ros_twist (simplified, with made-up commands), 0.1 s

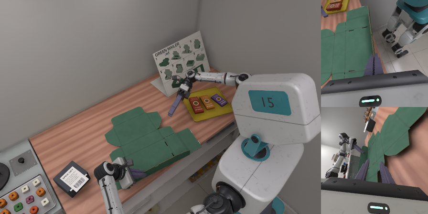R 556 -87 107, -18 90 -39, 32 -32 -89, 40. L 421 261 62, -14 -61 -78, -94 33 -8, 2. Base. Camera 2 571 1108, 47 -48 -74, -72 -69 0

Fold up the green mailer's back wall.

right_twist: {linear: {x: 0.013, y: -0.006, z: -0.027}, angular: {x: 0.29, y: 0.63, z: -0.51}}
right_gripper: {position: 0.040}
left_twist: {linear: {x: -0.031, y: 0.023, z: 0.020}, angular: {x: -0.48, y: -0.56, z: 0.07}}
left_gripper: {position: 0.000}
cmd_vel: {linear: {x: 0.000, y: 0.000}, angular: {z: 0.00}}
